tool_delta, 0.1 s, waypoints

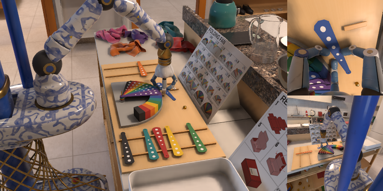R 83 764 1280, 0 100 0, 85 0 -53, 29, tips 0 -23 132, 22 12 132, -18 8 131. Base. Camera 1573, -1 52 85, 100 2 0

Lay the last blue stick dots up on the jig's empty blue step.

R500500501500500500486t500502499i494498498m504500498 B500500500
